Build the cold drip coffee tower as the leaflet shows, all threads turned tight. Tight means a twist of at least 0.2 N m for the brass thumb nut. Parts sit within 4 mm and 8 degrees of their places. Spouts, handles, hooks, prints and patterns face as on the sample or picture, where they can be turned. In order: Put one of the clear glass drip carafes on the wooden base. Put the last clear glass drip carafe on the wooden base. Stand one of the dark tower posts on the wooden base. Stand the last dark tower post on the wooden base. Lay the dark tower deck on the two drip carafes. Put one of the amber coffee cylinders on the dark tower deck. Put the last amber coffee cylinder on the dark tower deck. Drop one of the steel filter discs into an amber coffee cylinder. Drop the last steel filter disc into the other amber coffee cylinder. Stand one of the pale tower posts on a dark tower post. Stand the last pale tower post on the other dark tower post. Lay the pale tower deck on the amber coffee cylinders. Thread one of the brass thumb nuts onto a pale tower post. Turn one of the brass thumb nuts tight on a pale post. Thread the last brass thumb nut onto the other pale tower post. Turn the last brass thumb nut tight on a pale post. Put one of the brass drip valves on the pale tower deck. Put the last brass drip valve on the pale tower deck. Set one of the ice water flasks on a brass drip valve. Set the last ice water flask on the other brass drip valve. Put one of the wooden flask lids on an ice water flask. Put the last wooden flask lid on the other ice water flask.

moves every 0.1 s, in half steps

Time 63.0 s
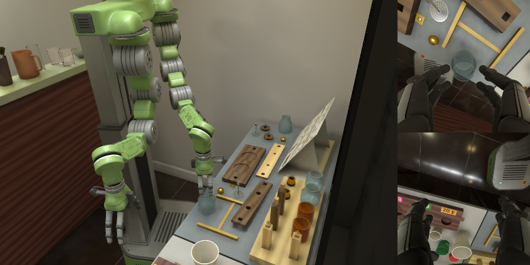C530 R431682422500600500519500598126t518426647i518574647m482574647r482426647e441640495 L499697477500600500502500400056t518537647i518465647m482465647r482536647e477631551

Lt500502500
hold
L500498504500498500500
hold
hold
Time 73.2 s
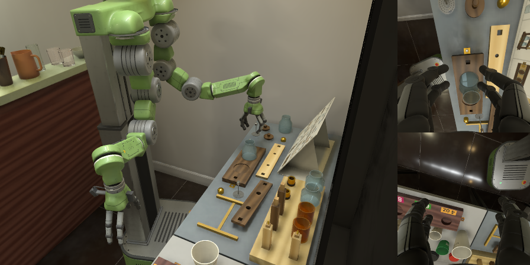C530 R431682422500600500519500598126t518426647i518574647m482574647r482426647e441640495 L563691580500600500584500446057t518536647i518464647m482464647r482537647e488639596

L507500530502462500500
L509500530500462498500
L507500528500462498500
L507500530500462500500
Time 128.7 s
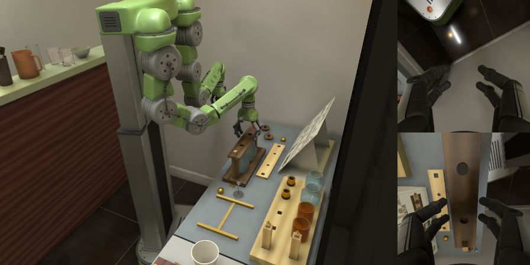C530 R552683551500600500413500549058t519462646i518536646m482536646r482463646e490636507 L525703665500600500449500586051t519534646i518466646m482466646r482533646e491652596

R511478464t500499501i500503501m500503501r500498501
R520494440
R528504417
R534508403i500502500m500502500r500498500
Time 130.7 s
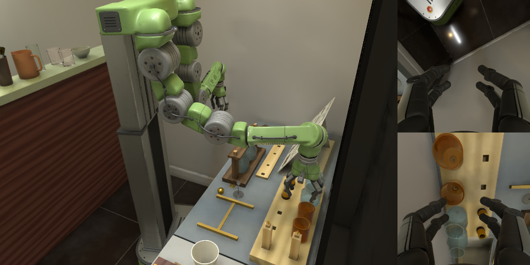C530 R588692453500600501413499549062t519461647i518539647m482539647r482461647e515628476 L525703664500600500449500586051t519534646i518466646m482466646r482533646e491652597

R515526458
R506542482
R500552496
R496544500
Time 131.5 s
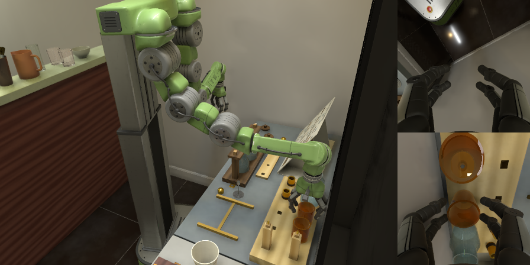C530 R590704447500600500413500549062t519461647i518539647m482539647r482461647e518629473 L525703664500600500449500586051t519534646i518466646m482466646r482533646e491652597

hold
Rt500503500i500497500m500497500r500503500
Rt500505500i500495500m500495500r500505500
Rt500505500m500495500r500505500
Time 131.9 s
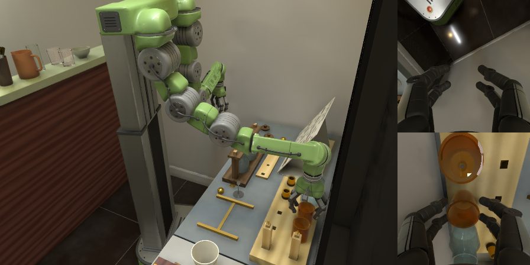C530 R590704447500600500413500549056t519464647i518536647m482536647r482464647e518629473 L525703664500600500449500586051t519534646i518466646m482466646r482533646e491652597

Rt500505500i500495500m500495500r500505500
Rt500505500i500495500m500495500r500505500
Rt500505500i500494500m500495500r500505500
Rt500506500i500494500m500495500r500505500
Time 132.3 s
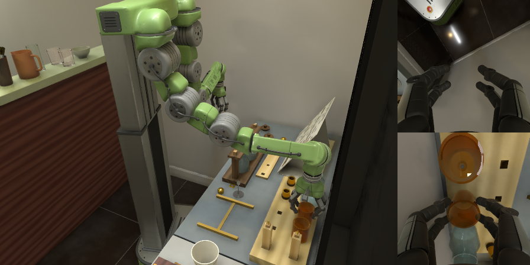C530 R590704447500600500413500549044t519470647i518530647m482531647r482469647e518629473 L525703664500600500449500586051t519534646i518466646m482466646r482533646e491652597

Rt500506500i500494500m500494500r500506500
Rt500502499i500498499m500498499r500502499
Rt500507498i500489497m500489497r500511497
Rt500513496i500480494m500480494r500519494
Rt500517495i500475492m500475492r500525492
hold
Rm500477493
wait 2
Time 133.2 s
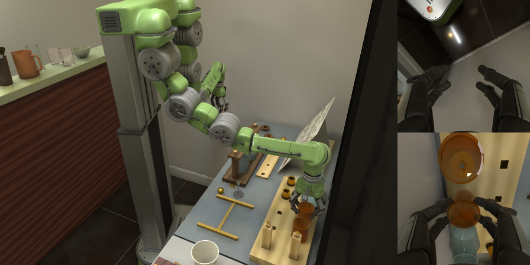C530 R590705447500600500413500549039t519473646i518528646m482528646r482472646e518629473 L525703664500600500449500586051t519534646i518466646m482466646r482533646e491652597

R498472500
R498446502
R496436510500498500500
R491436522
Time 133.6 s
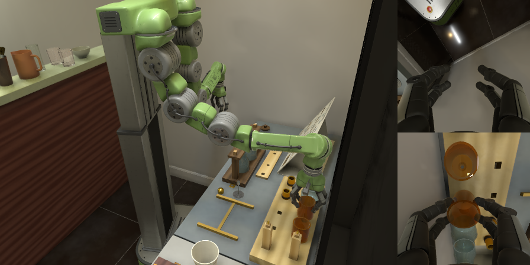C530 R590696448500600500412500548039t519473646i518528646m482528646r482472646e517628473 L525703664500600500449500586051t519534646i518466646m482466646r482533646e491652597

R485434546e483488522 Le500502500
R478436569
R472444585
R468454595
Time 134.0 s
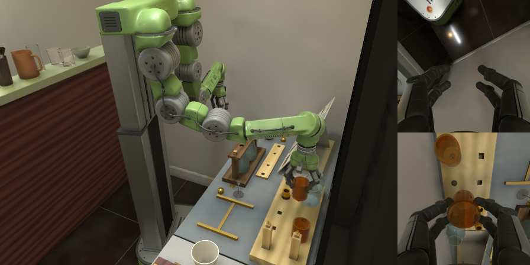C530 R587684459501600500412501548039t519473646i518528646m482528646r482472646e511627480 L525703664500600500449500586051t519534646i518466646m482466646r482533646e491652597

R465466599
R467474601 L498498498
R467476603
R465476603
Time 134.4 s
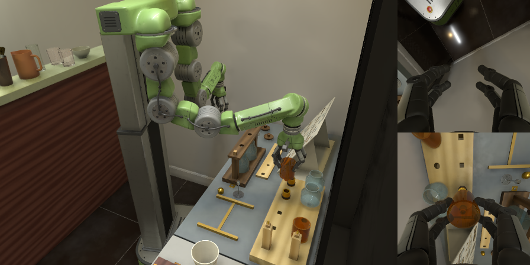C530 R579676483501600500412501548039t519473646i518528646m482528646r482472646e503629489 L525703664500600500449500586051t519534646i518466646m482466646r482533646e491652597

R465478603
R465478603
R465476603
R465476603
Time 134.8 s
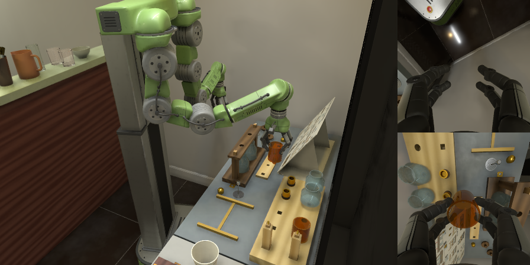C530 R572671505501600500412501548039t519473646i518528646m482528646r482472646e498629495 L525703664500600500449500586051t519534646i518466646m482466646r482533646e491652596

R467476601
R467476601
R465476601e493478530 Le500502500
R465476601e497476532
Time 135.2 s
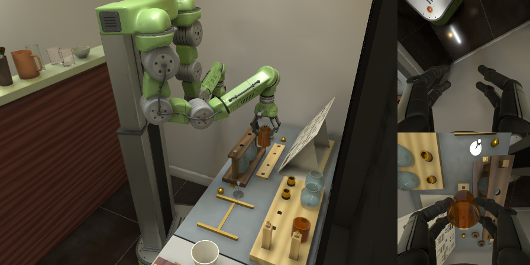C530 R565666528500600499412501548039t519473646i518528646m482528646r482472646e496626502 L525703664500600500449500586051t519534646i518466646m482466646r482533646e491653596

R465476599e499474532 Le500502500
R465476599e503476536
R468478593e503480536
R472482583e505482534
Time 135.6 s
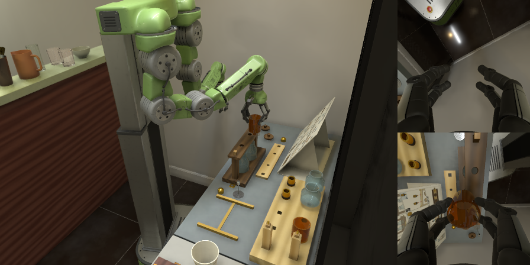C530 R558661549500600499412501548039t519473646i518528646m482528646r482472646e496621510 L525703664500600500449500586051t519534646i518466646m482466646r482533646e491653596

R479496557e503492524
R487510532e502506514
R494520512e500512506
R496520502
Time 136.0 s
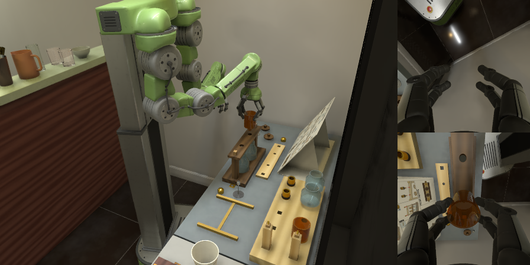C530 R555662558500600500412500548039t519473646i518528646m482528646r482472646e496621514 L525703665500600500449500586051t519534646i518466646m482466646r482533646e491653596

R498512498
hold
hold
hold
R498500498
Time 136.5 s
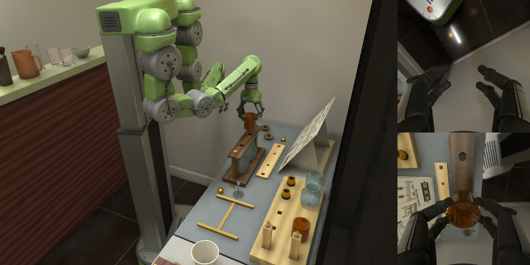C530 R555665559500600500412500548039t519473646i518528646m482528646r482472646e496622513 L525703664500600500449500586051t519534646i518466646m482466646r482533646e491653596

R498506498
R498508498
R498510498
R498510498
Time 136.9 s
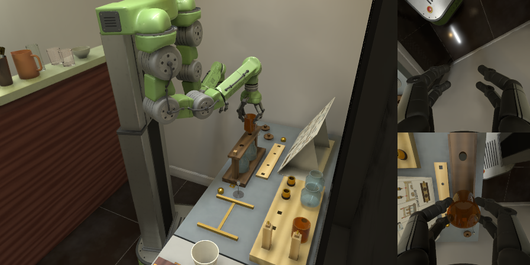C530 R556667559500600500412500548039t519473646i518528646m482528646r482472646e496623513 L525703664500600500449500586051t519534646i518466646m482466646r482533646e491653596

R498508498
R498508498
R498510498
R498508500
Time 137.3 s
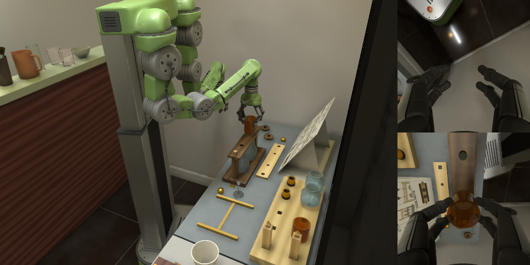C530 R556669558500600500412500548039t519473646i518528646m482528646r482472646e496625513 L525703664500600500449500586051t519534646i518466646m482466646r482533646e491653596

R498506500
R496508498
R496510498
R498508498t499516495i501477492m501477493r501523493
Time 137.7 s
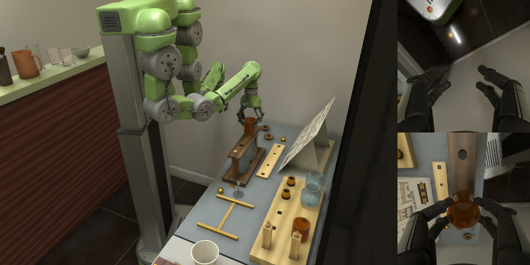C530 R555672558500600500412500548039t519473646i518528646m482528646r482472646e495626513 L525703664500600500449500586051t519534646i518466646m482466646r482533646e491653596

R498506500
R498508498
R498510498
R498508498
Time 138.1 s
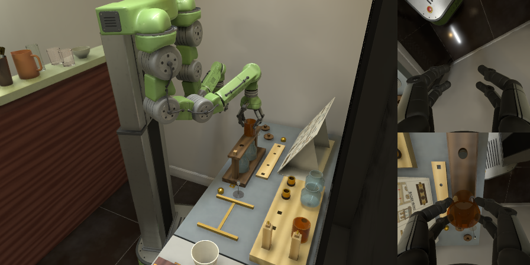C530 R556674558500600500412500548039t519473646i518527646m482528646r482472646e495627513 L525703664500600500449500586051t519534646i518466646m482466646r482533646e491653596

R498506500
hold
hold
hold
R496500496t500508498i501488497m501488497r501512497
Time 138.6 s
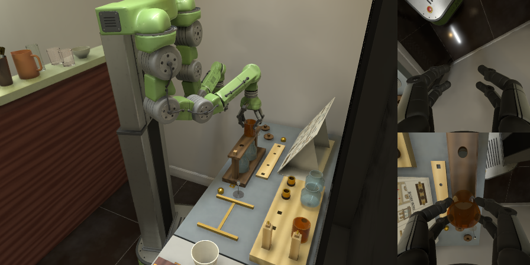C530 R556674559500600500412500548039t519473646i518527646m482528646r482472646e495627513 L525703664500600500449500586051t519534646i518466646m482466646r482533646e491653596

R496498496t500499500i500499500m500499500r500501500
R498498498i500501500m500501500r500499500
Rt500499500i500501500m500501500r500499500
Rt500498500i500502500m500502500r500498500
Rt500497500i500502500m500502500r500498500
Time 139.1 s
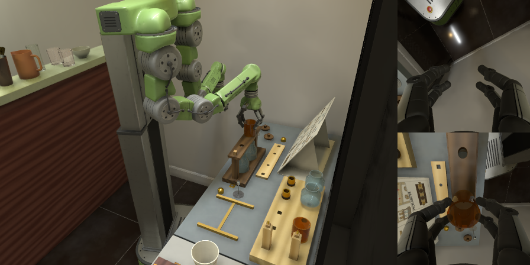C530 R556674559500600500412500548044t519470647i518530647m482531647r482469647e495627513 L525703664500600500449500586051t519534646i518466646m482466646r482533646e491653596

Rt500491500i500509500m500508500r500492500
Rt500493500i500508500
Ri500505500m500505500r500495500
Rt500499500m500501500r500499500
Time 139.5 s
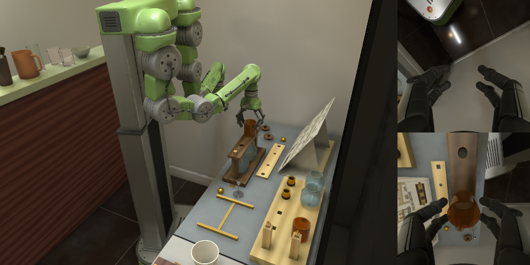C530 R556674559500600500412500548059t519463647i518537647m482538647r482463647e495627513 L525703664500600500449500586051t519534646i518466646m482466646r482533646e491653596

R498480498t500498500i500502500m500502500r500498500
R498456498
R498448496500502500500
R498454490
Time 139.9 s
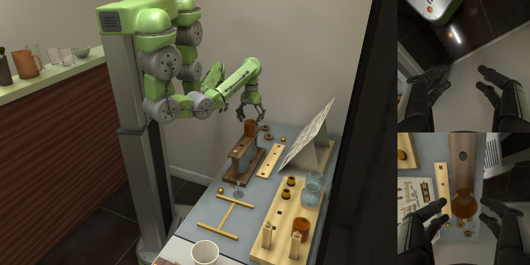C530 R556666558500600500413500549062t519461647i518539647m482539647r482461647e496624513 L525703664500600500449500586051t519534646i518466646m482466646r482533646e491653596

R503472466500506500500
R510492436500510500500
R514508412500514500500
R517516398500518500500
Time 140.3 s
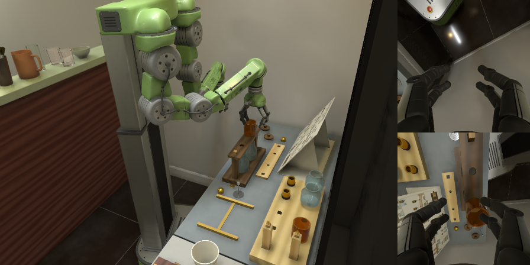C530 R558664546500600501416500555062t519461647i518539647m482539647r482461647e494623508 L525703664500600500449500586051t519534646i518466646m482466646r482533646e491653596

R519520394498518500500
R519522394498518500500
R519524394498518500500
R519526394498518500500
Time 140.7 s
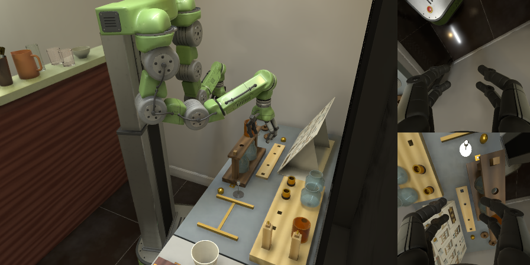C530 R563670520500600500426500567062t519461647i518539647m482539647r482461647e492626499 L525703664500600500449500586051t519534646i518466646m482466646r482533646e491653597

R517526392500520500500
R517526392500520500500
R519524392498518500500
R519524392498518500500
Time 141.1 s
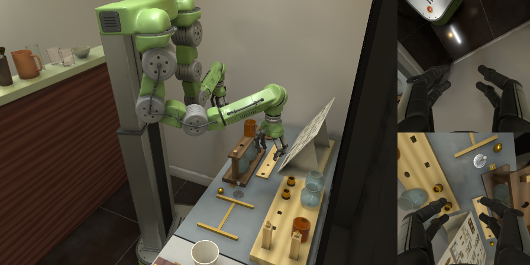C530 R567676497500600501436499577062t519461647i518539647m482539647r482461647e492629493 L525703664500600500449500586051t519534646i518466646m482466646r482533646e491653597

R519524392498518498500e513502474
R519524394498518498500
R517524394498518500500
R517524394498518500500
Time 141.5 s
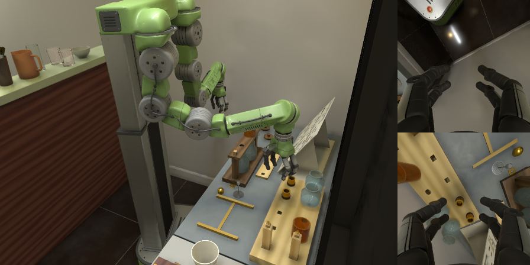C530 R571681477499600501446499584062t519461647i518539647m482539647r482461647e496630487 L525703664500600500449500586051t519534646i518466646m482466646r482533646e491653597

R519522394498518498500
R519524394498520498500
R519524392498520498500
R519524392498518500500
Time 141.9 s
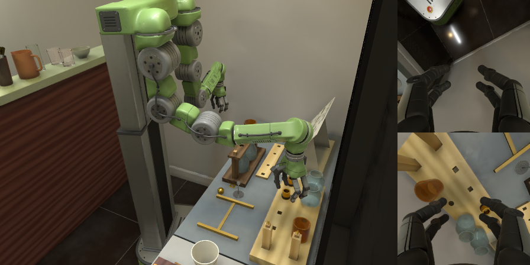C530 R576687451500600501460499592062t519461647i518539647m482539647r482461647e503630479 L525703664500600500449500586051t519534646i518466646m482466646r482533646e491653597

R519522396498518500500
R519524398498518498500
R516526418498514498500
R511528442498510498500
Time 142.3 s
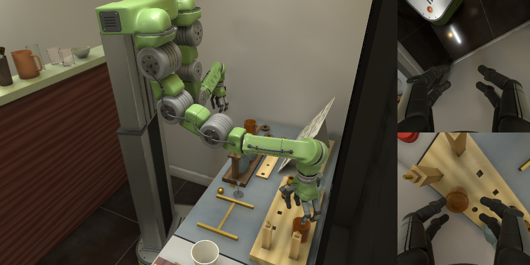C530 R579692433499600501470499595062t519461647i518539647m482539647r482461647e511627468 L525702664500600500449500586051t519534646i518466646m482466646r482533646e491653597

R505538470
R500552490
R498550500
R500534502
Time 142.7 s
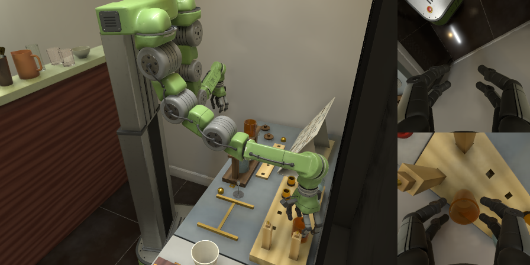C530 R580703429500600500472500596062t519461647i518539647m482539647r482461647e513628465 L525702664500600500449500586051t519534646i518466646m482466646r482533646e491653597

R498518502
hold
hold
hold
Rt500501500i500499500m500499500r500501500
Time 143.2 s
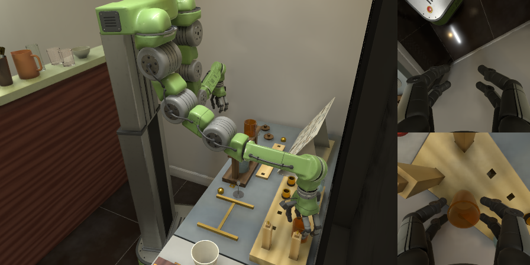C530 R580704429500600500472500596062t519461647i518539647m482539647r482461647e513629466 L525702664500600500449500586051t519534646i518466646m482466646r482533646e491653597

Rt500505500i500495500m500495500r500505500
hold
Rt500505500i500495500m500495500r500505500
Rt500505500i500495500m500495500r500505500
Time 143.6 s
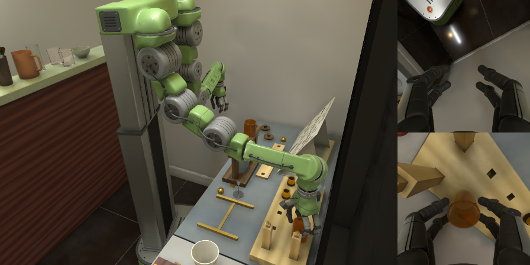C530 R580704429500600500472500596052t519466647i518534647m482534647r482466647e513629466 L525702664500600500449500586051t519534646i518466646m482466646r482533646e491653597

Rt500505500i500495500m500495500r500505500
Rt500505500i500495500m500495500r500505500
Rt500505500i500495500m500499500r500501500
Rt499500500i500499500
Rt500505498i500492498m500491498r500508498
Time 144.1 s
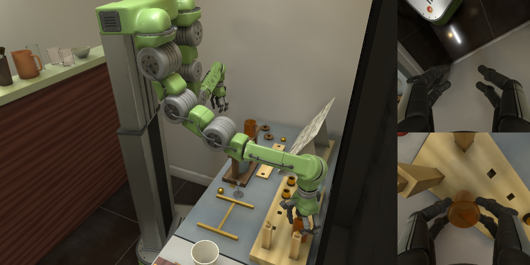C530 R580704429500600500472500596044t518470647i518530647m482532647r482468647e513629466 L525702664500600500449500586051t519534646i518466646m482466646r482533646e491653597

Rt500511497i500483496m500482496r500518496
Rt500517495i500476492m500474492r500526492
R500498500
Ri500478493
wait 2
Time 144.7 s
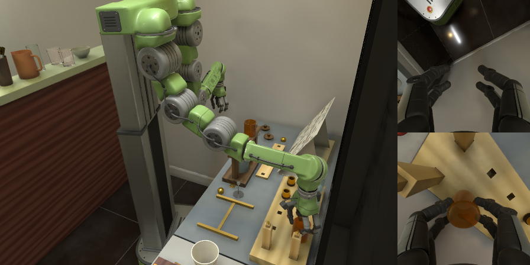C530 R580704429500600500472500596039t519473646i518527646m482529646r482470646e513629466 L525702664500600500449500586051t519534646i518466646m482466646r482533646e491653597

R498484500 L514494482
R498470500 L533488463
R498468500 L551482443
R498474500502502500500 L564476430
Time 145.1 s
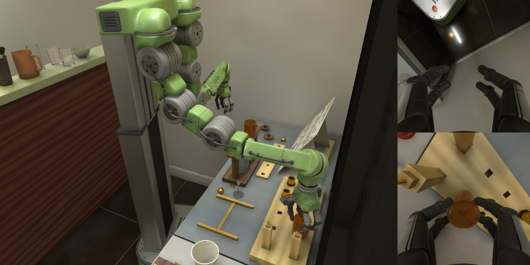C530 R580700429500600500472501596039t519473646i518527646m482529646r482470646e513628466 L532700657500600500449500586051t519534646i518466646m482466646r482533646e491653594

R498482500 L568474424
L568474422
L570474424
L570476424
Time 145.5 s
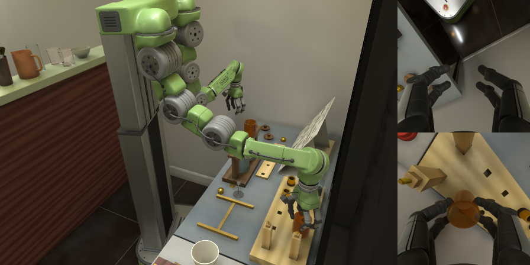C530 R580698429500600500473500596039t519473646i518527646m482529646r482470646e513628466 L547695640500600501449499586051t519534646i518466646m482466646r482533646e491652592

L570474424
L570474424
L570474422
L572474422
